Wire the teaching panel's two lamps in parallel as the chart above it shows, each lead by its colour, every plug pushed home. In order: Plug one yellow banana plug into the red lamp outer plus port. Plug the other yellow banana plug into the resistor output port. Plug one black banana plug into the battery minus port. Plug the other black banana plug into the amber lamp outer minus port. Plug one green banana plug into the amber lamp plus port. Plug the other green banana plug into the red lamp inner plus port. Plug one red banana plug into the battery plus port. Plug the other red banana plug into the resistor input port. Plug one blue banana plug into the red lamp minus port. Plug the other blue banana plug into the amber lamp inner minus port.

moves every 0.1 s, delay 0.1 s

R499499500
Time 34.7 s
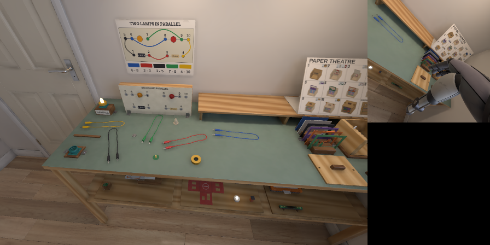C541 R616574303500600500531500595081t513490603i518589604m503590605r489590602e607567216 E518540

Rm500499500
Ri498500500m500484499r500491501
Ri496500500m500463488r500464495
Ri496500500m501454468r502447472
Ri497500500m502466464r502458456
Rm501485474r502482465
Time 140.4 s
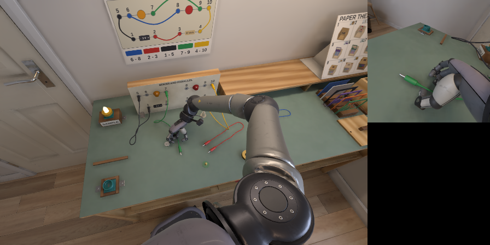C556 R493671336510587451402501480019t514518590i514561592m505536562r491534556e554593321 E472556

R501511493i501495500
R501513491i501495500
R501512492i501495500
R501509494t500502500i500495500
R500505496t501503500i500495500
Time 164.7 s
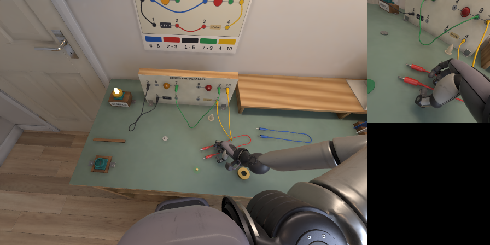C560 R533672309451587494487500599014t514521591i514558592m505537562r491534555e600574278 E492560

R491512499t500502500i500495500
R493510499t500502500i501495500
Rt500503500i501495500
R497503499t500503500i501495500
Rt500503500i500495500
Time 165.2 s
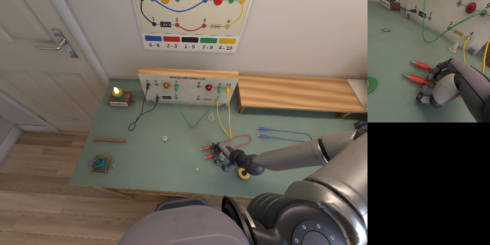C560 R531674309450587494487500599006t515524590i516550592m505537562r491534555e598576281 E492560

Rt499503500i500495500
Rt499503500i500495500
Rt499503500i500496500
Rt499504500i500496500
Rt500501499i500499499
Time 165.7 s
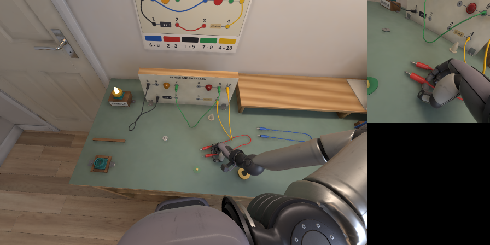C560 R531674309450587494487500599000t515528590i516544592m505536562r491534555e598577282 E492560

Rt500503499i501497498m500500498r500500498
Rt500505498i501496497m500500497
Rr500500497
Rt500506499i501495498m500500497
R500500500r500500498
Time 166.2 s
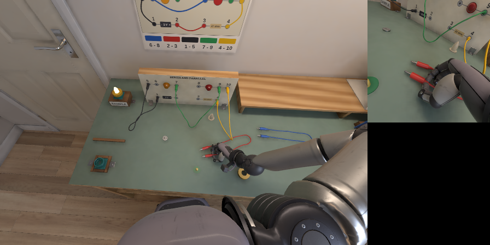C560 R531675309450587494487500599000t516529589i516544590m505537559r492534552e598577282 E492560

R500498500m500500497r500500498
R500494501t500506498i500494497r500500498
R501487503m500500497r500500498
R501478506t500504498i500495498r500501498
R500470509t500503499i501497499m500501498
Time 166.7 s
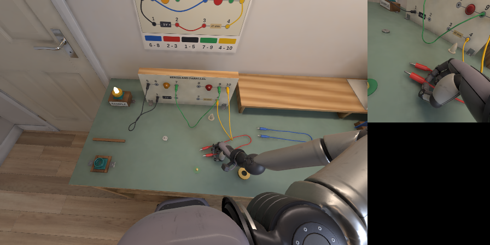C560 R531671309451587494487500599000t515529590i516543591m505537555r492534549e599574279 E492560

R497465513m500501500r500501499
R487467514m500500501r500501500
R474473513
R457483507
R442491501
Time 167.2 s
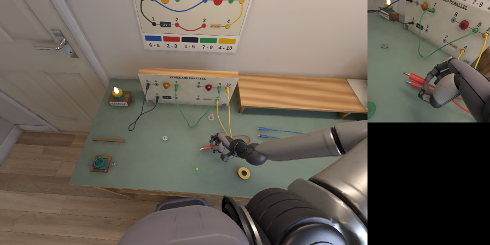C560 R525660314451587494487500599000t515529591i517543592m505537555r491535549e595564284 E492560

R432496497500501500500
R429496497500502500500t500504498i500496497r500500501
R434490503499505500500t500505498i500495497r500500501e444505546
R443481512497508500500t501506498m500500499r500500499e447492534
R456470524496513499500t501506497i501494497m500501498e457477521
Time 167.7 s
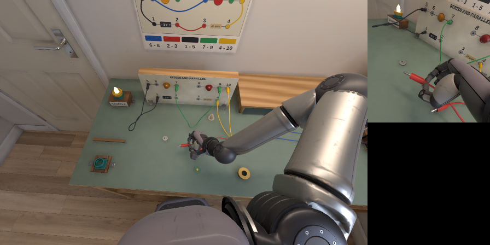C560 R500657315451587495492501600000t515529590i516543591m505537555r491535549e574565305 E492560

R465461534495517499500t501507497r500501498
R472454542494520498500i502493496
R475450545493521499500m500500499
R477449546493522499500r500500499
R478451544493522500500
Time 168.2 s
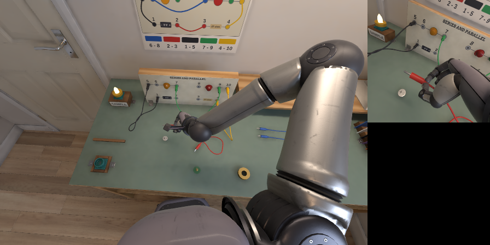C560 R489640332452588500518509598000t515529591i516543592m505538553r491536547e560549307 E492560

R480459538492522500500
R482469529492523501500
R486484518492523502500
R489496508492524502500
R492505501492524502500
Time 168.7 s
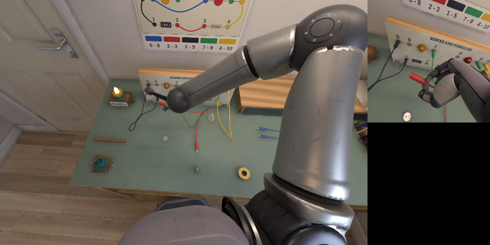C560 R482629343451587506547520586000t515529591i516543592m505538553r491536547e548539305 E492560

R493510497493524502500t500506497i501495497
R494513496493524503500t500504498i500497498m500500501r500500501
R494514495493524504500i501497498m500500502r500499502
R495515495493524504500m500499502
R495514495493524504500m500499502r500499502
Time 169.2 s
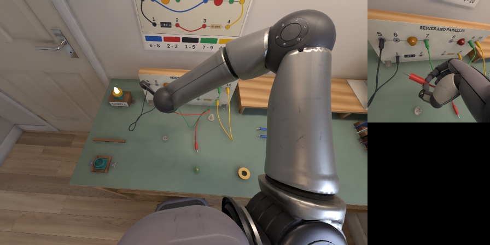C560 R480634343451586513571531564000t514529591i516543592m505537554r492535548e541543308 E492560

R494514495494524505500
R494514495494524506500
R494514494495524506500
R494514494495524506500
R495514494496524506500
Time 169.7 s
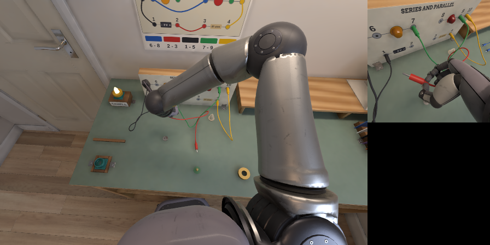C560 R478640341450584523584541535000t514529591i517543592m505537556r492535550e536548310 E492560

R494514495496524507500
R494514495497524507500
R494514495497524508500
R495515495498523508500
R496515497498522508500
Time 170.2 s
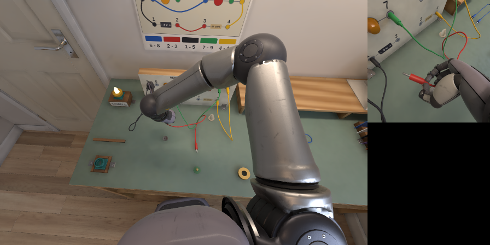C560 R476646340452580536586551504000t514529591i517543592m505537556r492535550e532554312 E492560

R499518503499519506500
R502522511499516505500
R507527521499511503500
R512531530500507502500
R518531536
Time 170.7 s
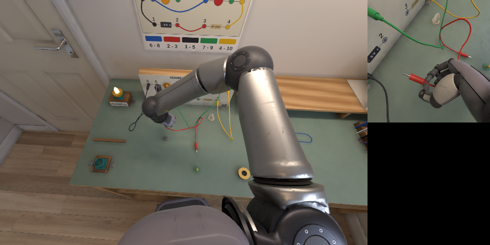C560 R477655345455578544582556485000t514529591i517543592m505537556r492535550e531562314 E492560

R522528538i500496498
R525521536t501505498i500495497
R524515532t501506498m500501499r500501499
R521509524t501505498
R515505516t501504498i501496498
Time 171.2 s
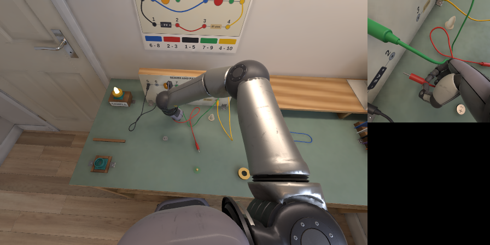C560 R486664359455577545581556485000t514529591i516543592m505537555r491536549e535570315 E492560

R509502509m500500501
Rr500499501
hold
hold
hold
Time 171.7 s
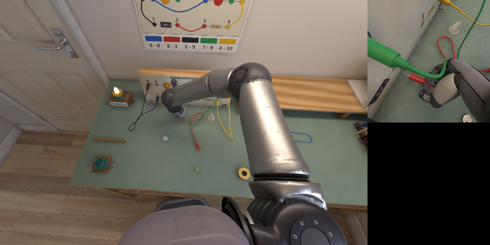C560 R488664362455577545581556485000t514529591i516543592m505537556r492535550e536570315 E492560

R500498502500501500500
R500498505500503500500
R501497507500504500500
R501497508501504500500
R501498509
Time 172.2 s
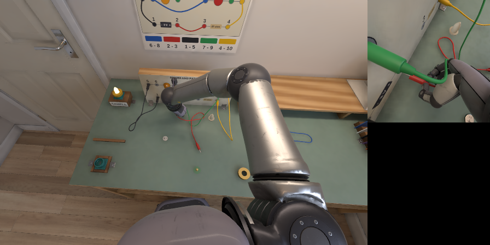C560 R489664364456577546581556482000t514529591i516543592m505537556r492535550e536571315 E492560

R500498509
R500499508
R500499507501500500500
hold
R500499502501500500500
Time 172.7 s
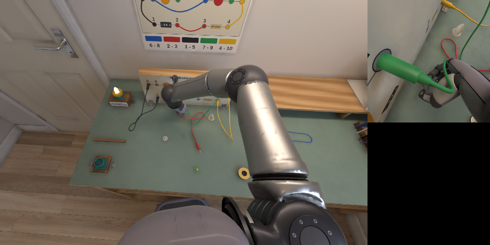C560 R489664367457577548580557482000t514529591i516543592m505537556r492535550e535572315 E492560

hold
Rt501505498i501495497
Rm500500499r500501499
Rt501506498i500494497m500500498r500501498
R500499501501500500500t501507497i500493496
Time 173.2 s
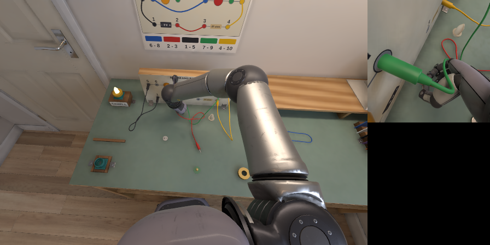C560 R489664367457576548580557482000t514529591i516543592m505538555r491536549e535572316 E492560

R500499504503500500500m500500498
R500498506506500500500
R499498510507500500500r500500499
R498498512506500499500
R498498513
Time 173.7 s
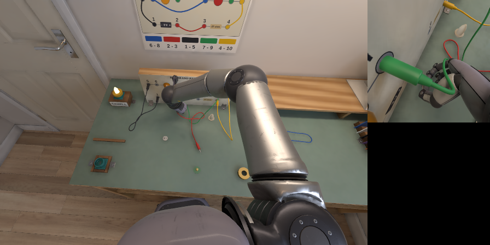C560 R489664369457574552580558485000t514529591i518543592m505538553r491536547e534572316 E492560

R499498514
R499498514
R499499509
R500498505
R500498501
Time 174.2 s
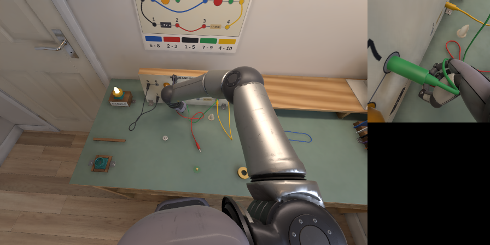C560 R489664371458573553581557486000t515529590i518544592m505538553r491536547e533573316 E492560

R500498499500500500500
R500498497499500500500
hold
hold
Ri499493496
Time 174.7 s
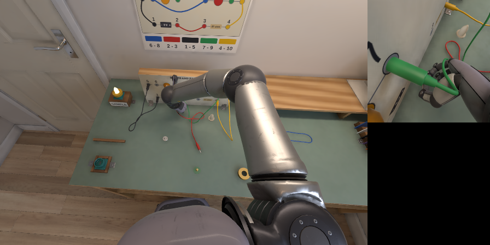C560 R489664369457573553581557485000t515529591i518544592m505538553r491536547e534572315 E492560

Rt500504498i499495497
Rt501505498i500495497m500500501r500500501
Rt501506497i501494496
hold
Rt500502498i500500498m500500502r500500502
Rt500494501i499511500m500498504r500499504
Rt499490499i498518500m500499504r500499505
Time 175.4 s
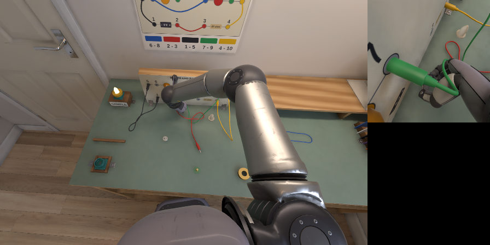C560 R489663369457573553581557485000t515529591i516544591m505537555r491536549e534572315 E492560

R500499498t499488501i498516501m500500506r500499505
Rt499489501i499509500m500501505r500499504
Rt499492500
Rt500495499
Rt500500499
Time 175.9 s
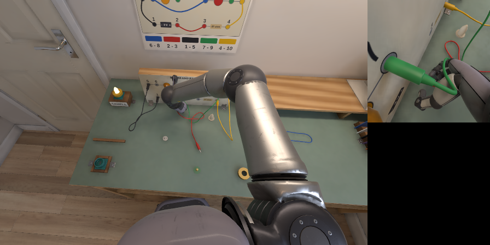C560 R489663369457573553581557485023t513514591i514562592m505537562r492534555e534572315 E492560

Rt500500499i500499500
Rt500503500i500496499
R501497498t500505499i501494498m500500497r500500498
R502494496t500506499i501494498
R506487492t501505499i501496499r500500497
R508480488500501500500i500498500m500500497
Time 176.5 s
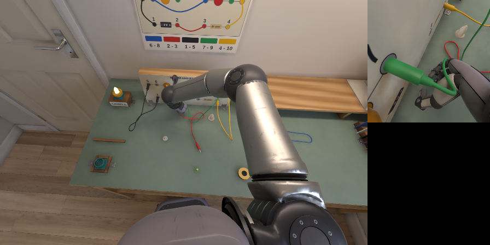C560 R490663369457573553581557485015t513519589i515556590m505537559r492534553e535570315 E492560

R511473484500503500500i500499501r500500498
R512468481500506501500t500500501m500500497r500500498
R512469479500511501500m500500499r500501499
R510472477500516501500m500500501
R508478477500520500500t500496501i499508501m500500505r500500505
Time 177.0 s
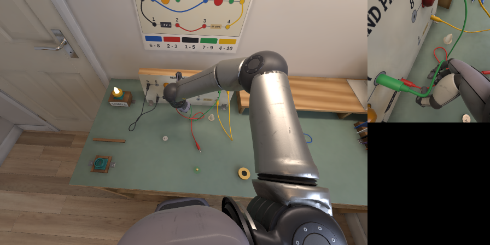C560 R494652362461573556579558479012t514521590i515554591m505537556r492534551e542560314 E492560

R506481477501523500500m500500505
R506484477501525500500m500500504
R505485478501525501500
R506485478501525501500
R506485478501525501500
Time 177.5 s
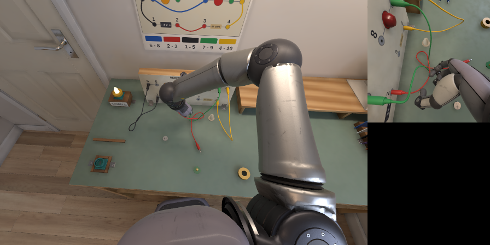C560 R498645354480572567568559456020t514517591i514562591m505537562r492534555e542554312 E492560

R506485478501526500500
R506486478501526500500
R505485478501526500500
R505485478501525500500
R505485479501525500500
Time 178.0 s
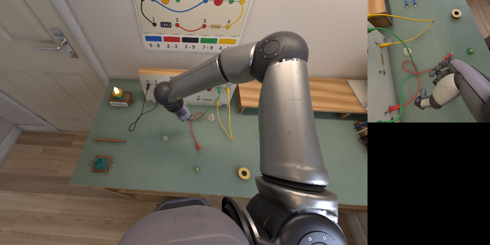C560 R501639346504571571548561437020t514517591i514562591m505537562r492534555e541550311 E492560

R506485479501526500500
R506486479501526500500
R506485479502526499500
R506485480502525499500
R505485479501525499500e505495498
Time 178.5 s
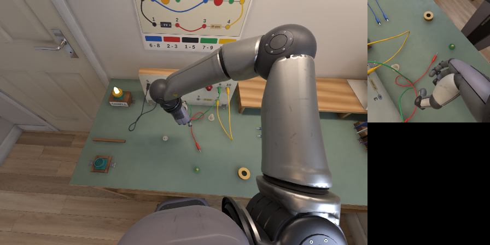C560 R504633337528569566523562425020t514517591i514562591m505537562r492534555e541547310 E492560

R506486480501526500500e506495498
R506486481501526500500
R505490483499525499500
R504494485497524499500
R503502489494524500500
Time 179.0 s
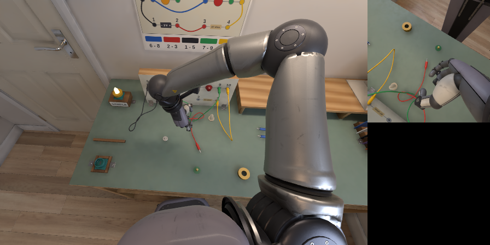C560 R508629330550569553496563422020t514517591i514562591m505537562r492534555e543545309 E492560

R503508493492523501500
R503514497489522502500
R502518499488522503500
R502520500487522504500
R502521500487522505500
